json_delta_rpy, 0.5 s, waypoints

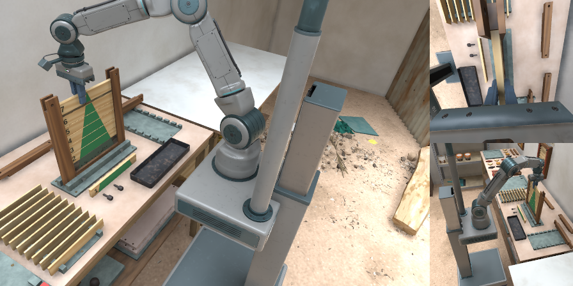R 570 161 305, -1 0 -100, 100 -1 -1, 11. Base. Camera -167 770 827, 30 -74 -60, -89 -45 10

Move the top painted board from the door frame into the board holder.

{"arm": {"position": {"x": -0.3, "y": 0.5, "z": 97.9}, "rotation": {"roll": 0.1, "pitch": -0.3, "yaw": -0.1}, "grip": 0.00}, "base": {"forward": -0.1, "left": 0.0, "turn_left": 0.0}}
